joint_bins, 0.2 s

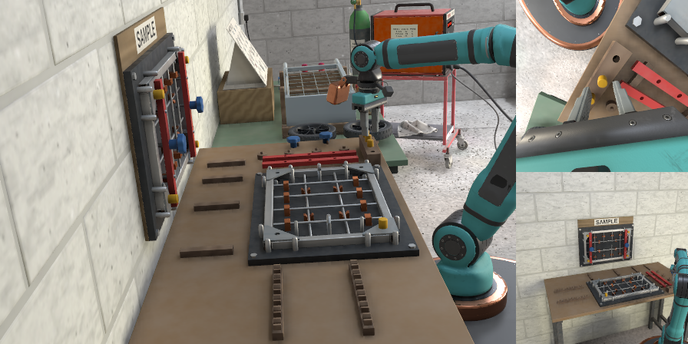R joints 32 -30 127 0 83 8, 312 -154 91, 0 0 -100, 64 77 0, 38. Camera 380 1728 663, 14 -93 -34, -99 -12 -8

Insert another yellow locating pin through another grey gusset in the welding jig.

127 129 132 128 123 129 89
